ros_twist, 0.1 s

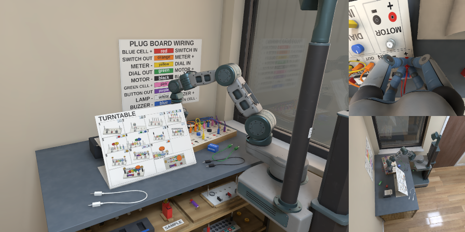R 629 190 70, 1 0 -100, 71 71 0, 5, tips 0 -11 156, 12 0 157, 0 13 157, -13 0 157. Base. Camera -468 866 610, 81 -49 -33, -51 -86 2

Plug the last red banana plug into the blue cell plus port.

twist: {linear: {x: 0.002, y: 0.001, z: -0.018}, angular: {x: 0.00, y: 0.00, z: 0.00}}
gripper: {position: 0.000}
thumb: {thumb_x: 0.000, thumb_y: 0.020, thumb_z: -0.031}
index: {index_x: -0.031, index_y: 0.000, index_z: -0.051}
middle: {middle_x: 0.000, middle_y: -0.030, middle_z: -0.050}
ring: {ring_x: 0.030, ring_y: 0.000, ring_z: -0.050}
cmd_vel: {linear: {x: 0.000, y: 0.000}, angular: {z: 0.00}}
